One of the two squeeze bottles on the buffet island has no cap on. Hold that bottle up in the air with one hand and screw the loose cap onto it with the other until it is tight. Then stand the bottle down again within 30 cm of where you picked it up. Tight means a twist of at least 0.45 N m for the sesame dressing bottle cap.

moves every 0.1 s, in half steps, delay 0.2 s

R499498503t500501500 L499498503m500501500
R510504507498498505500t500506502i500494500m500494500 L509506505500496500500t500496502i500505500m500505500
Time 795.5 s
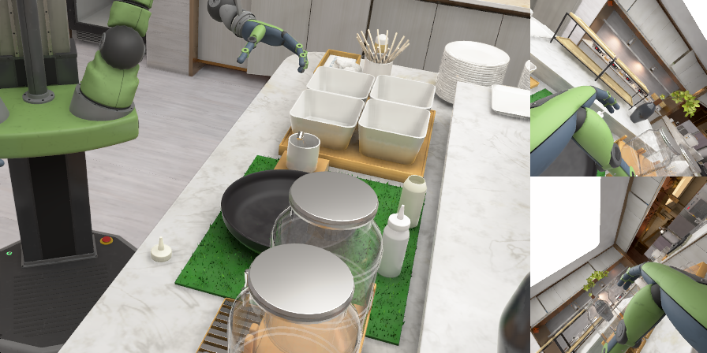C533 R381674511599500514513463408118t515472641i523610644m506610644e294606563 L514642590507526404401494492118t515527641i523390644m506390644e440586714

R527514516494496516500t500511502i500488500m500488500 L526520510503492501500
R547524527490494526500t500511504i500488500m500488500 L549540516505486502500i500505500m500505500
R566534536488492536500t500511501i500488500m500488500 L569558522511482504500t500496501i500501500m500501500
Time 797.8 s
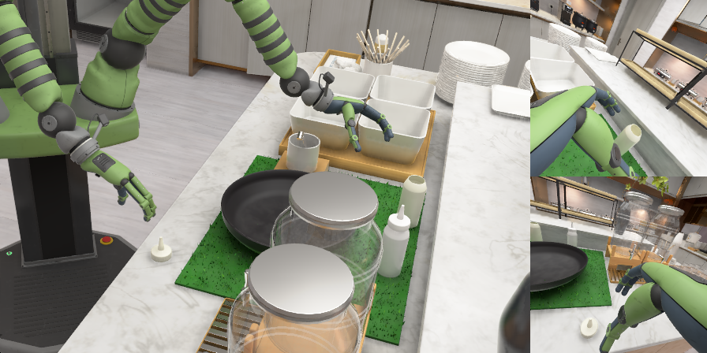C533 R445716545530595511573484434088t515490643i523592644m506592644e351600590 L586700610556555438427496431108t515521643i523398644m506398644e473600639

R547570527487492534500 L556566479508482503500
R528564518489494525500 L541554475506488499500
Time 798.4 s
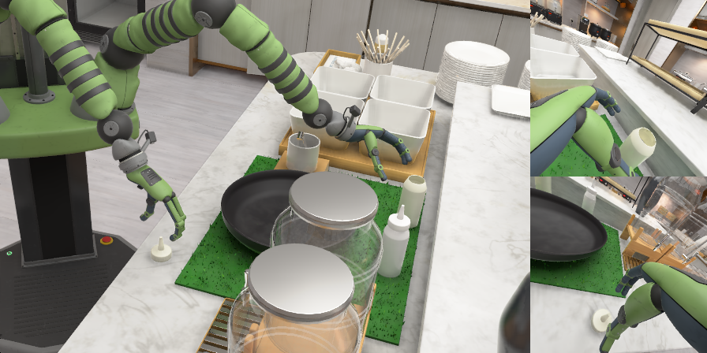C533 R456732551502600501580499440088t515490643i523592644m506592644e371612598 L601717607563560450438500422108t515521643i523398644m506398644e478622617

hold
hold
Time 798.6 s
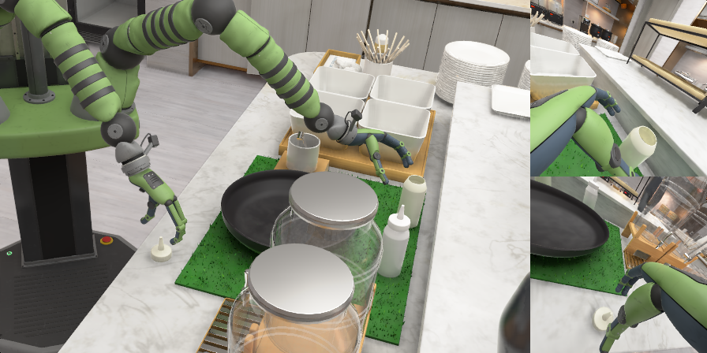C533 R456734551500600500580500440088t515490643i523592644m506592644e373614599 L602718607563560451439500421108t515521643i523398644m506398644e479624616

hold
hold
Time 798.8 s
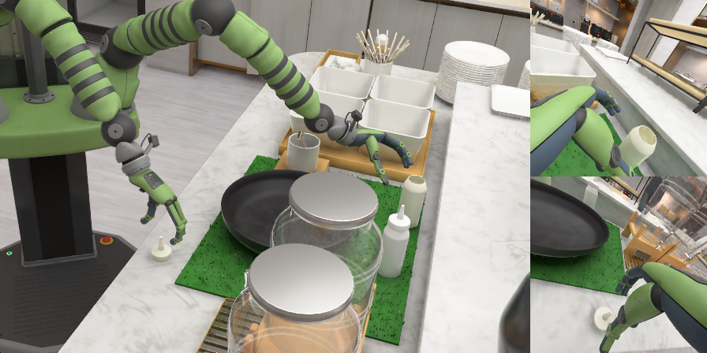C533 R456734551500600500580500440088t515490643i523592644m506592644e373614600 L602718607563560451439500421108t515521643i523398644m506398644e478624615

R496496502 L496494502
L495492504e498502496
Le498502496
hold
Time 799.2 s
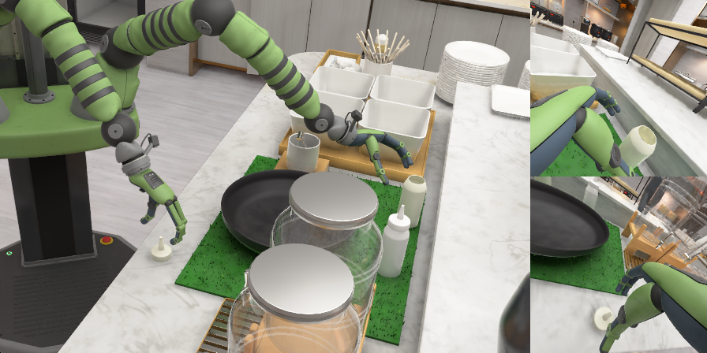C533 R456734551500600500580500440088t515490643i523592644m506592644e373614600 L602718607563560451439500421108t515521643i523398644m506398644e478624615

hold
hold
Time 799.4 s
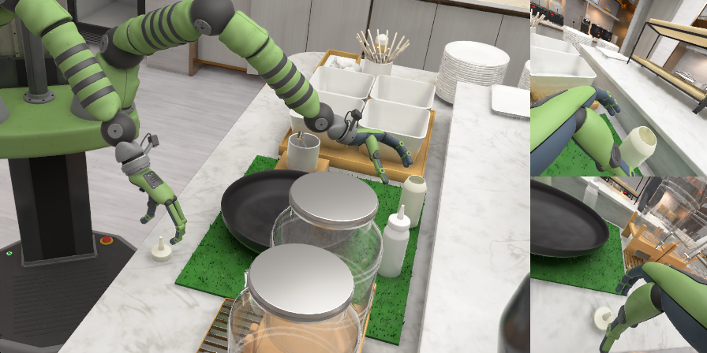C533 R456734551500600500580500440088t515490643i523592644m506592644e373614600 L602718607563560451439500421108t515521643i523398644m506398644e478624615

R496520502t500504501i500496500m500495500 L510516487t500494500i500506500m500505500
R497544499 L522536475
R497568499t500504501i500496500m500495500 L536558462t500495501i500506500m500505500
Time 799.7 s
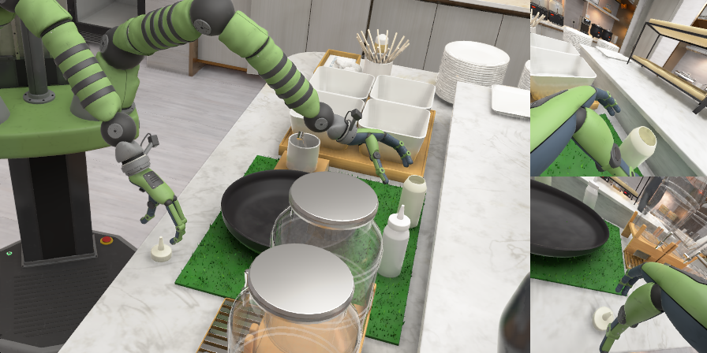C533 R456734551500600500580500440088t515490643i523592644m506592644e373614600 L602718607563560451439500421108t515521643i523398644m506398644e478624615

R499574498499498498500t500503500i500496500m500495500 L544570456t500498502i500506500m500505500
R498566501t500502500i500496500m500495500 L544572456t500496500i500506500m500505500
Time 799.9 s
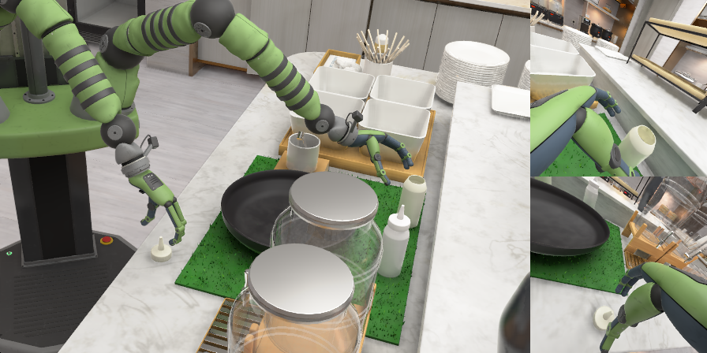C533 R456736551500600500580500440082t515492644i523589644m506589644e374615600 L603720606563560451439500421099t515516643i523403644m506401644e479627613

R496554502t500504501i500495500m500495500 L540568458t500498500i500506500m500505500
R496534502t500505501i500495500m500495500 L533556466t500496498i500505500m500505500
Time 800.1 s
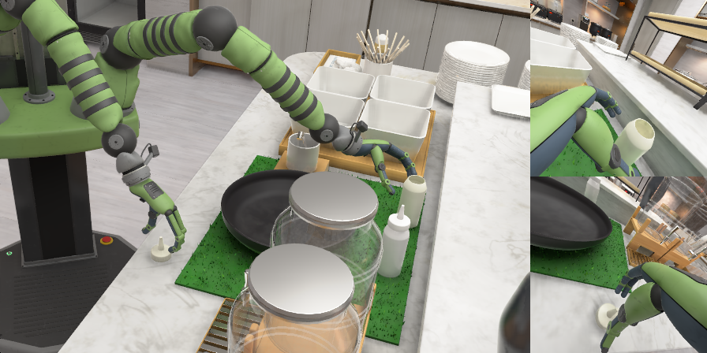C533 R456742551500600500580500440078t515494644i523588644m506587644e377619600 L607725602563560451439500421096t515515644i523405644m506403644e481634610

Ri500495500m500495500 L525542473i500505500m500505500
Rt500504501i500495500m500495500 L516526482t500496498i500505500m500505500
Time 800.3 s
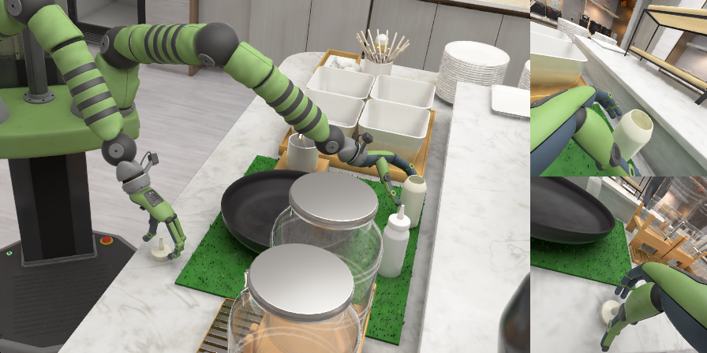C533 R456747551500600500580500440074t515495644i523585644m506583644e380622601 L610731599563560451439500421089t516512644i523409644m506407644e482642607

Rt500504501i500495500m500495500 Lt500494499i500505500m500505500
Rt500504501i500495500m500495500 Lt500495501i500505500m500505500
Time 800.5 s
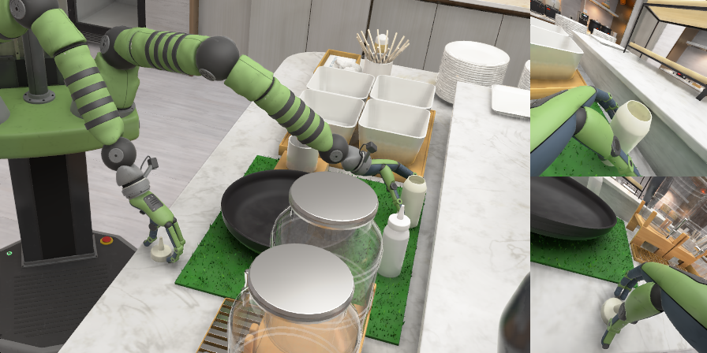C533 R456749550500600500580499440067t515499645i523581644m506580644e381623601 L613735596563560451439500421088t515514644i523412644m506410644e483649605

Rt500504500i500494500m500495500 L498498501t500501500i500505500m500505500
Rt500503500i500494500m500495500 Lt500502500i500505500m500505500
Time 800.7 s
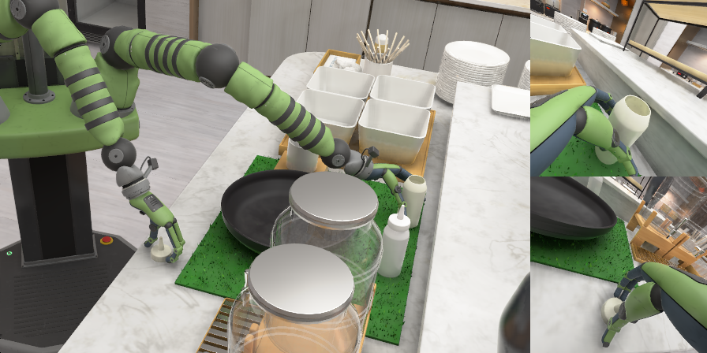C533 R456749550501600500580499440062t515501645i523578644m506577644e381623602 L614737595563560451439500421081t515510643i523415644m506413644e483652604

Rt500504500i500494500m500495500 Li500505500m500505500
Rt500505501i500494500m500495500 L496496502500502500500i500505500m500505500
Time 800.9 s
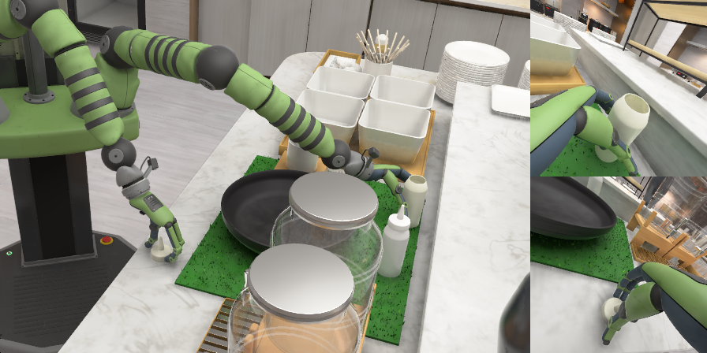C533 R456749551501600500580499440057t515503646i523575644m506574644e381623602 L614737595563560451439500421076t515508643i523419644m506416644e483653604

Rt500505501i500494500m500495500 Li500505500m500505500
Rt500506501i500495498m500498499 Li500499500m501500500
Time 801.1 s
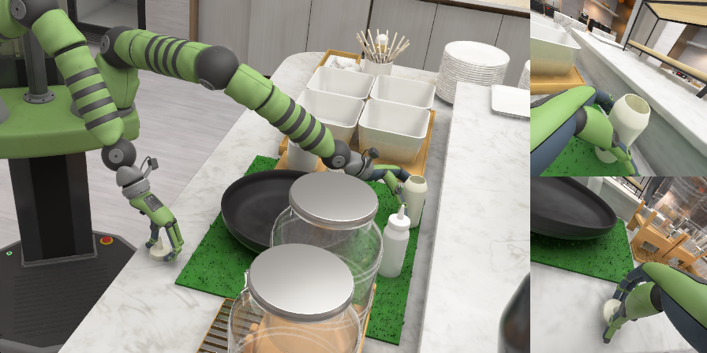C533 R456749551500600500580499440051t515505646i523571644m506571644e381623602 L614737595563560451439500421075t515510643i523421644m506419644e483653604

Rt500522502i499487495m500494497 Lt500486504i499507499m500503499
Rt501537501i498479492m500490495 Lt500471506i499516496m500508497
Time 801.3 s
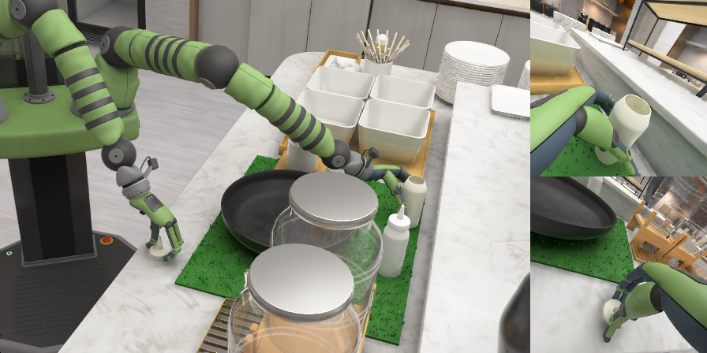C533 R456749550501600500580499440048t515506646i523569645m506569644e381623602 L614737595563560451438500421073t515511643i523424644m506422644e483652605

Rt502542500i497477491m500488495 Lt501460505i498524493m499513496
Rt503542500i497475492m500486496 Lt501466504i498524493m500514496
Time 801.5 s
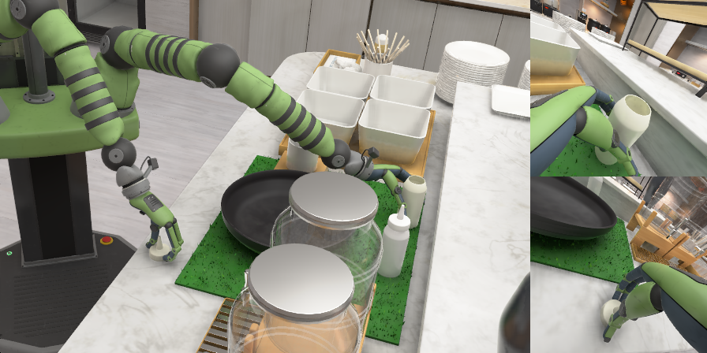C533 R456749550501600500580499440047t515507646i523569644m506569644e381623602 L614737595563560451438500421072t515509644i523424644m506421644e483652605

Li497525493m500515496
R498498501i497475491 L498494501t502472502m500516495
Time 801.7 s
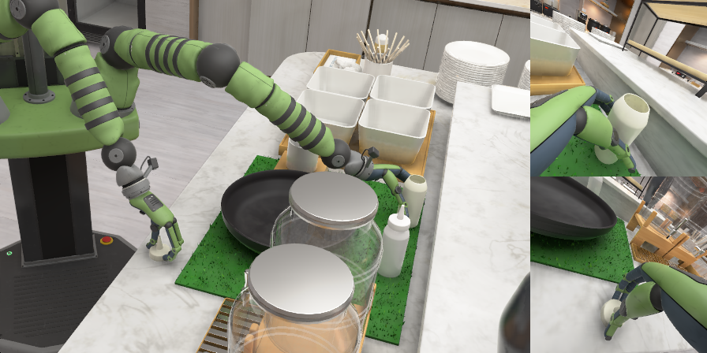C533 R456749551500600500580499440045t514509646i524568643m506569643e381623602 L614737595563560451438500421063t515501646i524424644m506421644e483652605

R497484503500496500500t504540499 L496474502i497526492
R497468503500488500500 L495446502
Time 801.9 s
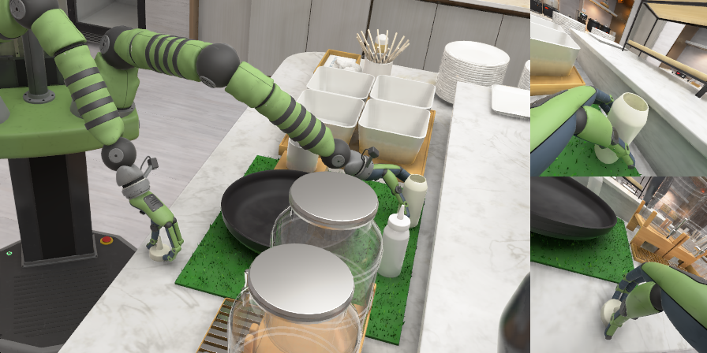C533 R456749551500600500580499440044t514510647i524569644m506569644e381623601 L614737595563560451438500421060t515497648i524424644m506420644e483652605

R496456506500478500500 L489410505497510499500e499416533
R494450505500468500500 L485384505499520498500e511374574
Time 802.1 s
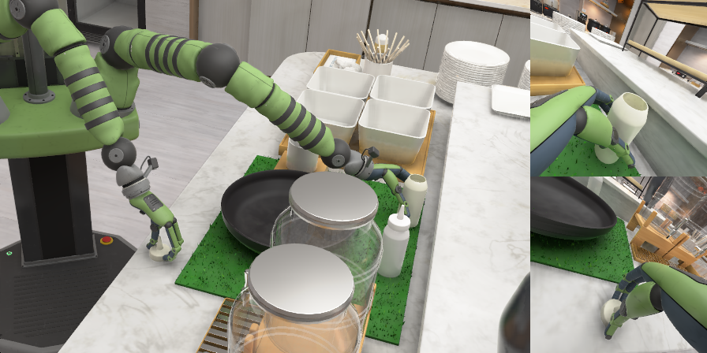C533 R456749551500600500580500441044t514510647i524569644m506569644e380623601 L614736595563561451438500421060t515497647i523424644m506420644e483651605

R494448507502460499500 L481368506499530498500
R496446506502454499500 L477360503499538498500
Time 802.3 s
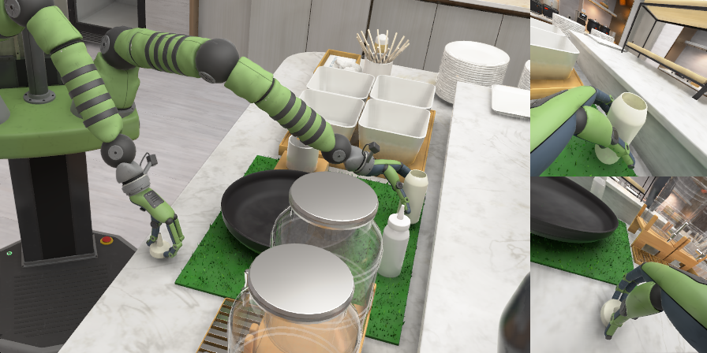C533 R456746551500600500583500444044t514510646i524569644m506569644e378621598 L614731595562560450438500422061t515498647i523424644m505420644e482647605

R495442504502450499500t505540500 L463356501499544498500t502474502m500516496
R496440502499448498500 L445358498499548498500
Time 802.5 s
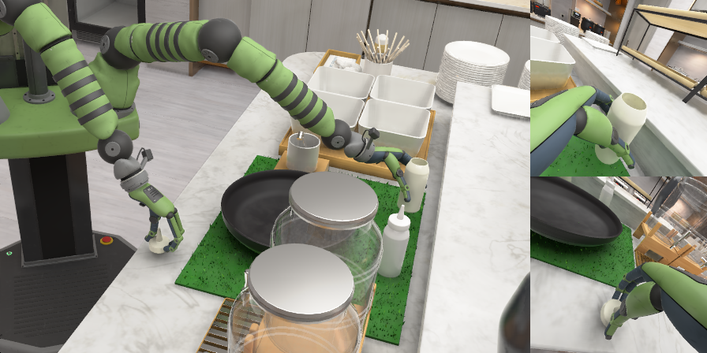C533 R456742552500600500588500453044t514510646i524569644m506569644e372618592 L612722595559560446433500426061t515498647i523424644m505420644e484635613

R496436502499448498500 L419372495498550496500
R495436502499448498500 L393394491498550496500
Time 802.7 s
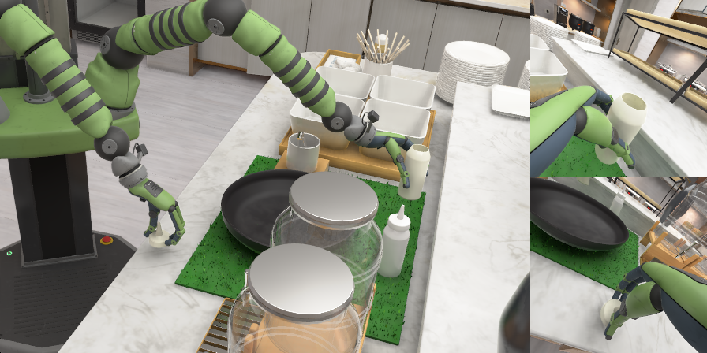C533 R456739552499600500594501465044t514510647i524569644m506569644e364618581 L610712595553560440425500434061t515498647i523424644m505420644e485623625

R495436502502448499500 L373422486498552496500
R495438502502446499500 L359446484498552496500
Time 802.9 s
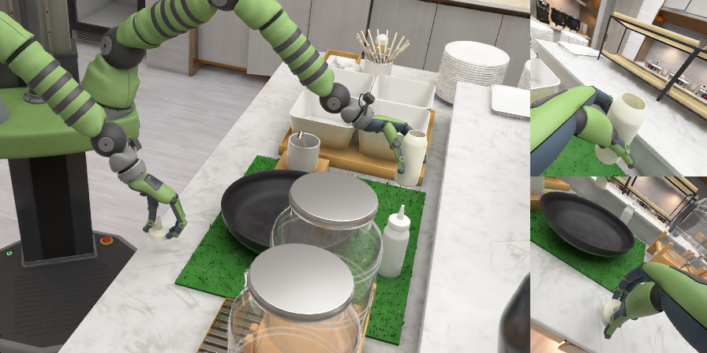C533 R455734552500600500598500478044t515510647i524569644m506569644e356620571 L605702595546560434418500443060t515497647i523424644m505421644e485613638

R495440504502446499500 L352466483499552498500
R495438504502446499500 L350480484499550498500
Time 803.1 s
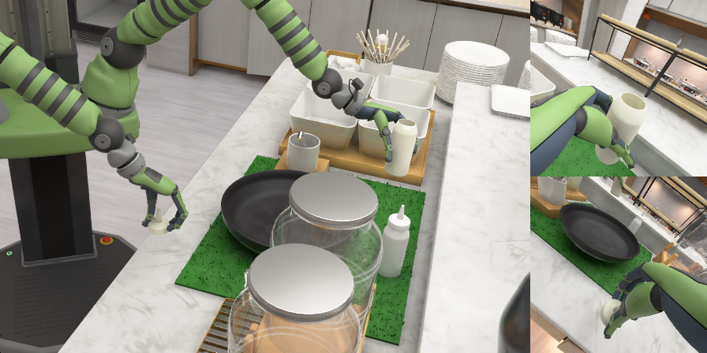C533 R455729553500600499600500492044t515510648i524569644m506569644e348625563 L596696594537559428411501455060t515497647i523424644m505421644e482605649

R496440506502446499500 L348490484499550498500
R494440507502446499500t505539499 L348494484499550498500t501476502m501515496
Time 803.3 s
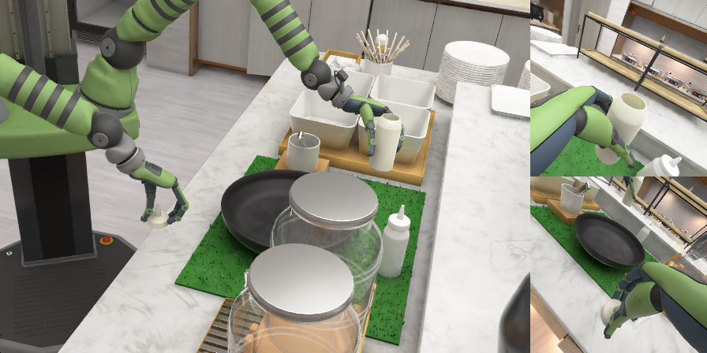C533 R455725553499600500600501506044t515510648i524569644m506569644e343630556 L584693592528559424406502467060t515497647i523424644m505421644e480600658

R494442507502446499500 L348496484499550498500
R493442510500448500500e506548484 L350498484500550500500
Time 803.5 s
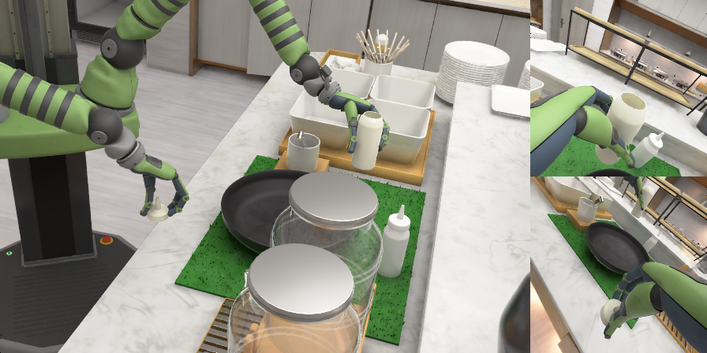C533 R455719553500600500597500524044t515510648i524569644m506569644e340637551 L570692590516558420402503483060t515497647i523424644m505421644e475595666

R494442511500448500500e512540492 L350498484498550501500
R492442512500448500500 L350500484498550501500
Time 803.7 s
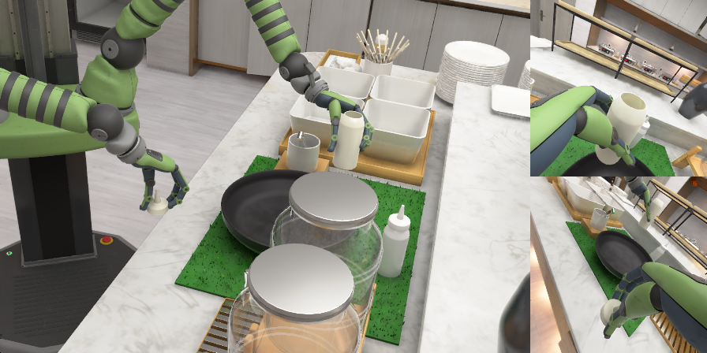C533 R455716553500600500594500535044t516510648i524569644m506569644e339639551 L561691589508558419400504492059t515497648i523424644m506421644e474594668

R491444515500446500500 L350498484499550498500
R489444520500446500500 L349498482499550498500
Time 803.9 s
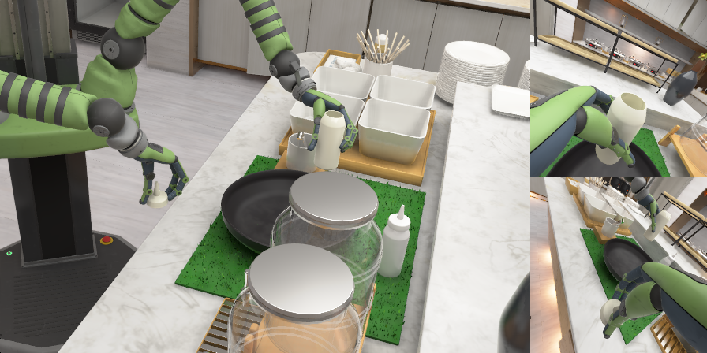C533 R454711554500600500588500547044t516510648i524569644m506569644e340642549 L549691588498558419400504505059t515496648i523424644m506421644e471592671

R486448524500446500500 L349500482499550498500
R484450527500448500500 L349502482500550500500
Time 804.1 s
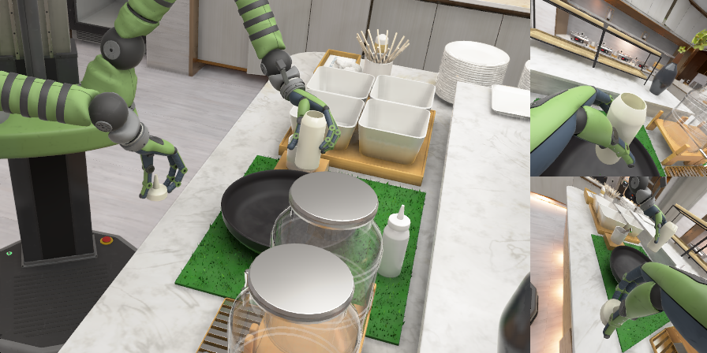C533 R454707555500600500580500559044t516510648i524569644m506569644e342644550 L537691586487558420402504518059t515496648i523424644m506421644e469590673

R482454532500448500500 L351510481500550500500
R480460538500448500500 L351516481500550500500
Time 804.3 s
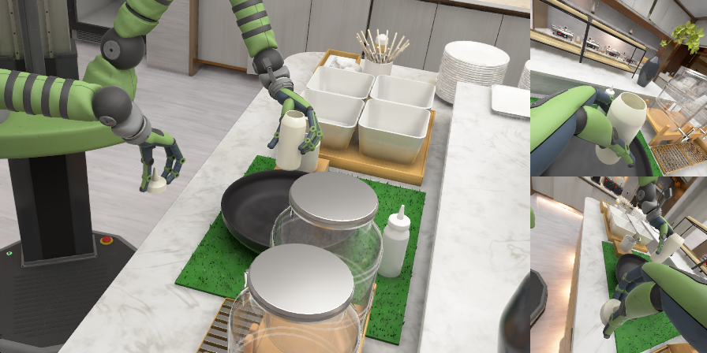C533 R453703556500600500571500571044t516510648i524569644m506569644e344645550 L525691585478558422405505531059t515496648i523424644m506421644e467589674

R478466543498448501500 L356528481499550498500
R477472546498448501500 L358540480499550498500
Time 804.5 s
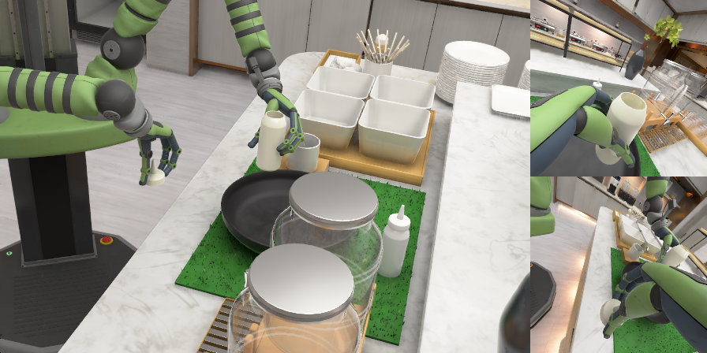C533 R452699559500600500560500580044t516510648i524569644m506569644e346645551 L513692584468558425410505543059t515496648i523424644m506421644e465588674

R474478549498448501500 L362554481499550498500t502478501i497525493
R474486549501448502500 L368566480499548498500
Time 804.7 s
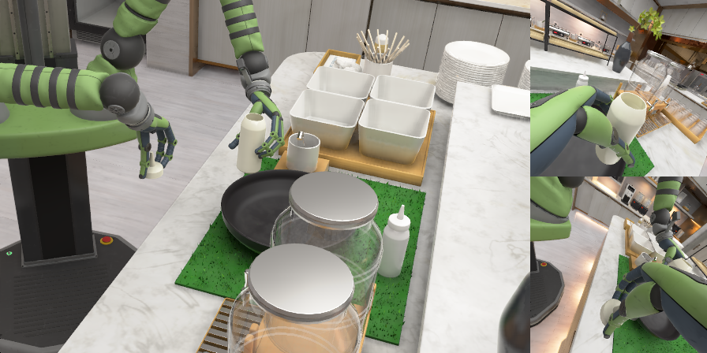C533 R450697562500600500548500587044t516510648i524569644m506569644e348645553 L501694582458558430416506555059t515496648i523424644m506421644e465588674

R472492550501448502500 L374578482499548498500
R473496552501448502500e525512513 L378586482499548498500t502478502m500514496
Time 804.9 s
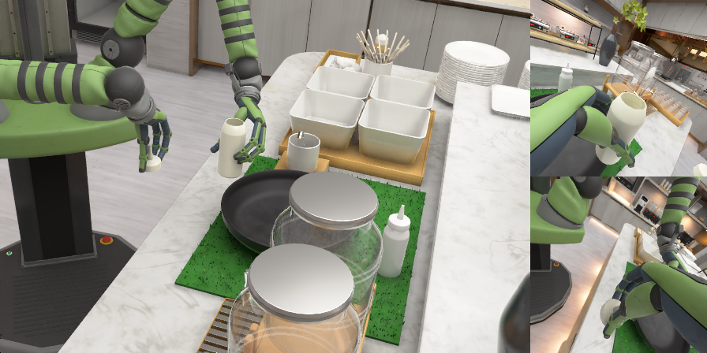C533 R449695565500600499536501593044t516510648i524569644m506569644e350645554 L490698581450559436425506565059t515496648i523424644m506421644e467589672

R478498543500442500500t502538498i497475491e536518517 L380588481499548498500
R485498526500432500500 L377586480499550498500
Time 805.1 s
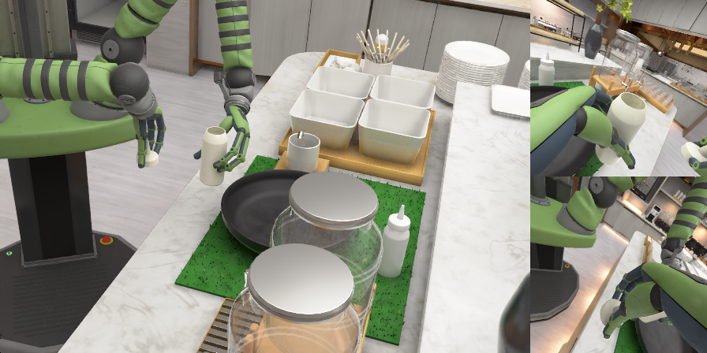C533 R447694569500600499522501598044t516510648i524569644m506569644e352645555 L480704579442559443434507574061t515498647i523424644m506421644e472592669

R493496514500426500500 L377574480499548498500
R499498507500426500500 L378558482499544498500
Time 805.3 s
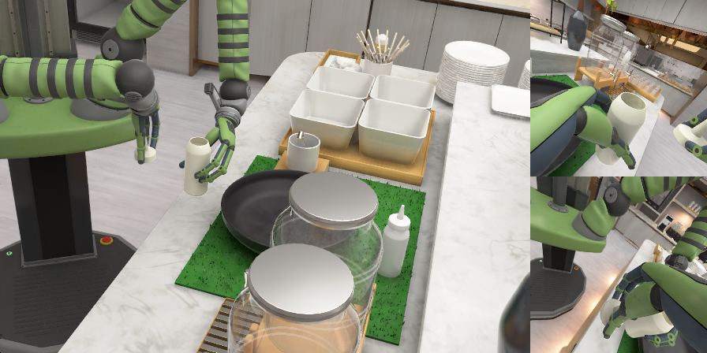C533 R445694573500600499508501600044t516510647i524569644m506569644e353646556 L470711578436559451444507582061t515498647i523424644m505421644e477597664

R498498505500440500500 L388538484499538498500
L402520487499532498500
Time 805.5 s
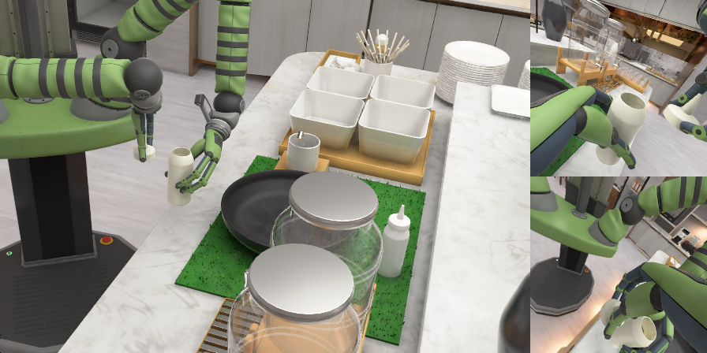C533 R445694574501600499488501599044t516510646i524569644m506569644e358647558 L460717577430559460455508589060t515498647i523424644m505421644e482602659

L428506491499522498500
R496498502498494501500 L458500495
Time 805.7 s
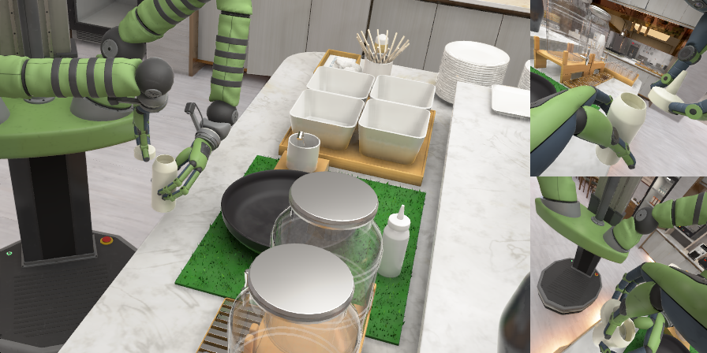C533 R445694574501600500470501595044t516510646i524569644m506569644e363648562 L451722576426559468466508594060t515498647i523424644m505421644e485606654

L479496498500506500500
R498498501 Lt500478502m501513497
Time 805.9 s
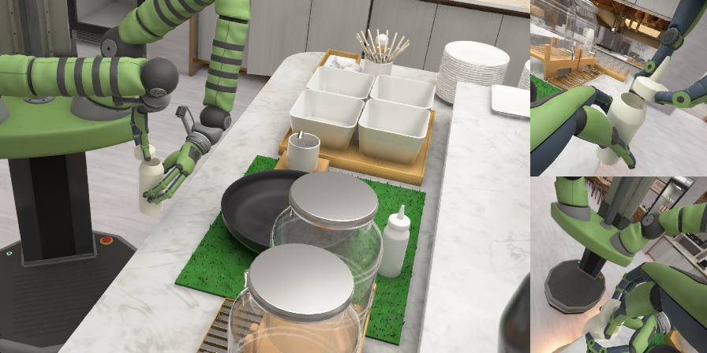C533 R445694574501600500463501593044t516510646i524569644m506569644e365648563 L444723575424560473473508596060t515498647i523424644m505421644e485607651

hold
L498498501
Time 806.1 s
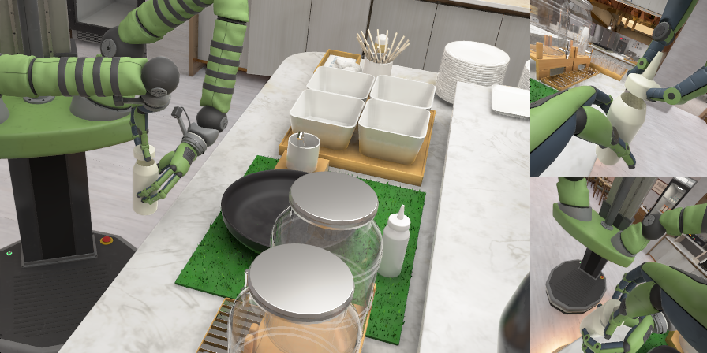C533 R445694574501600499462501593044t516510646i524569644m506569644e365648564 L442723575424560475475508596060t515498647i523424644m505421644e485607650

hold
R496502502 L500498500499500498500
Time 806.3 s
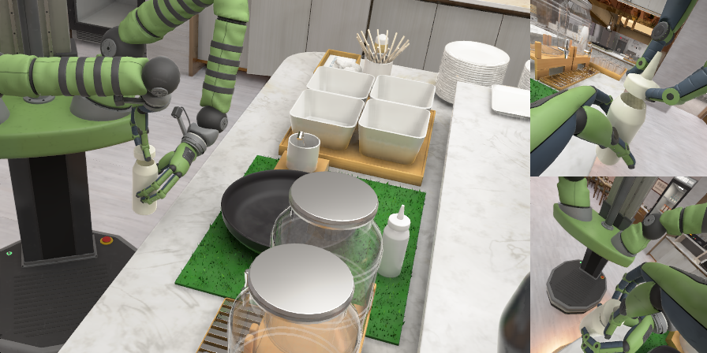C533 R445694574501600499462501593044t516510646i524569644m506569644e365648564 L442723575423559475475508597060t515498647i523424644m506421645e485607650

R498510501497500497500 L501496502500500496500
R498518501496500495500 L501496502499500494500
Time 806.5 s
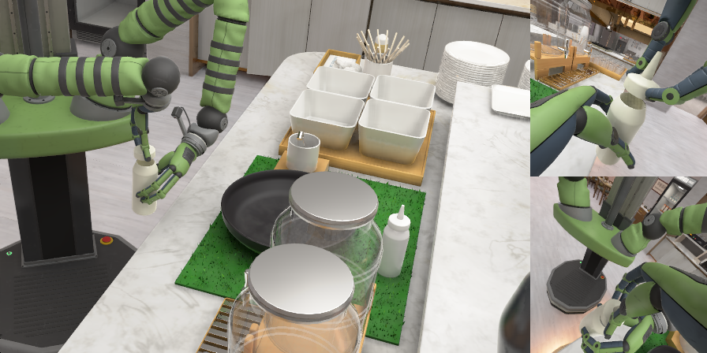C533 R445694574501600499462501593044t516510646i524569644m506569644e365648564 L442723575423559475475508597060t514498647i523424644m506421645e485607650

R498520501 L501496502499500492500
R498518501t504538500
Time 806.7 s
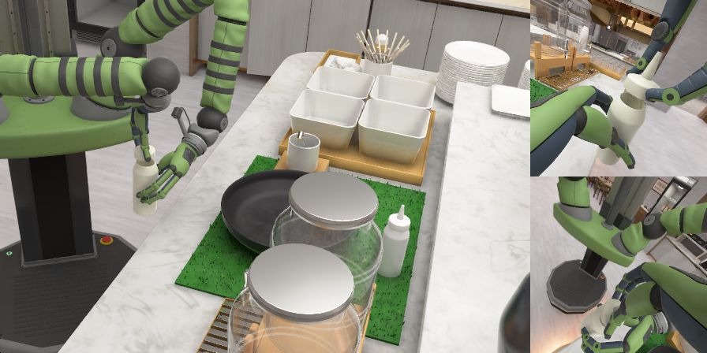C533 R445695574501600499462501593044t516510646i524569644m506569644e365648564 L442723575424560475475508597060t514498647i523424644m506421645e485607650

R498516501
R498510501500510500500
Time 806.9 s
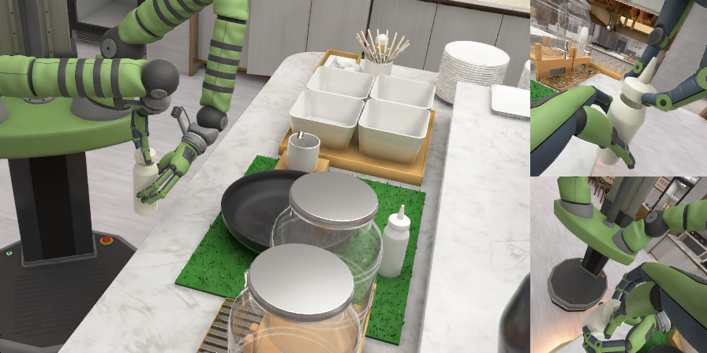C533 R445696574502600497462503593044t516510646i524569644m506569644e364649563 L443723575425561475476509597060t514498647i523424644m506421645e484607650

R496506502500524500500
R496504500497548499500
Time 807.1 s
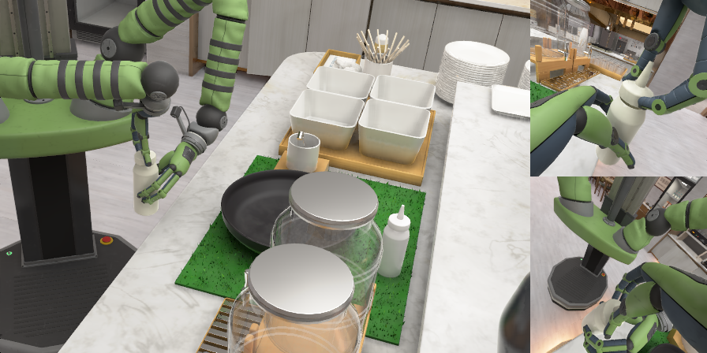C533 R445698574502600497462503593044t516510646i524569644m506569644e364649562 L443723575426562475476509597060t515497647i523424644m506421645e484606650

R496502500497572499500e437492456
R496502500497598499500
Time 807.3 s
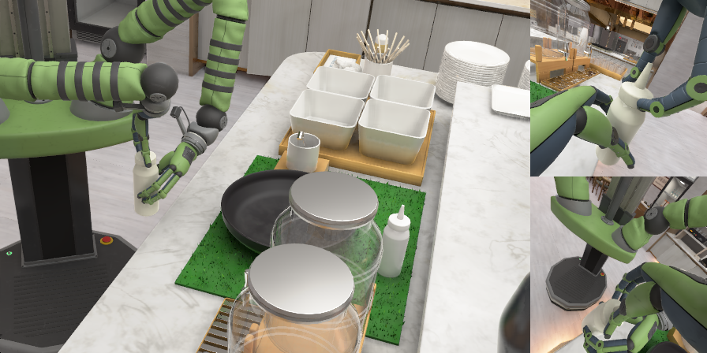C533 R445698574502600497466503594044t516510646i524569644m506569644e363649562 L443723575426562475476509597060t514497647i523424644m506421645e484606650

R496502500500620500500
R495500498500634500500
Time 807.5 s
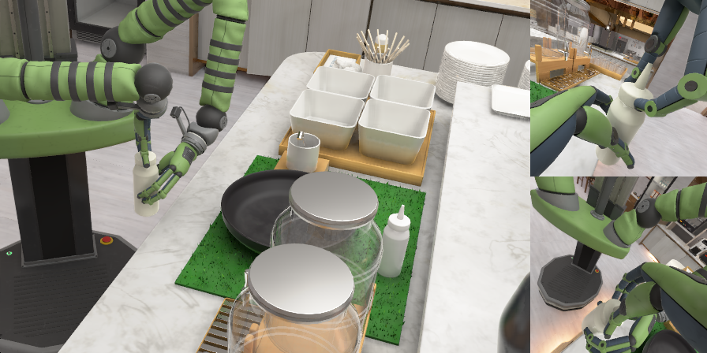C533 R445698574502600496481504598044t516510646i524569644m506569644e359648559 L443723575426562475476509597060t514497647i522424644m506421645e484607650

R495500498502640499500e382426467
R496502500501640497500
